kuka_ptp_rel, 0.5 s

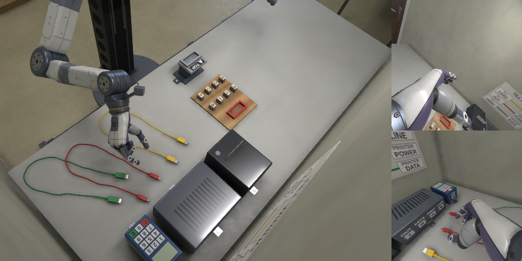R joints 16 43 -1 106 14 -76 94, 611 -462 105, 62 22 -76, 33 -94 0, 26, tips 15 18 124, 15 76 126, 6 44 75, -10 40 66, -21 39 60. L joints 59 23 -36 131 14 -99 124, 559 67 377, 65 -69 -30, -72 -70 5, 96, tips 15 12 123, 21 -106 124, 4 -106 125, -13 -107 122, -28 -104 102. Torso joints 640. Camera 931 -726 978, -26 44 -86, 73 67 13

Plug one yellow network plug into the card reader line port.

R: PTP_REL {A1 2.06, A2 -8.06, A3 -9.38, A4 -1.56, A5 -11.40, A6 -0.68, A7 5.76}
R: GRIP(26.2)
L: PTP_REL {A1 0.01, A2 -0.04, A3 -0.06, A4 0.04, A5 -0.06, A6 -0.05, A7 0.02}
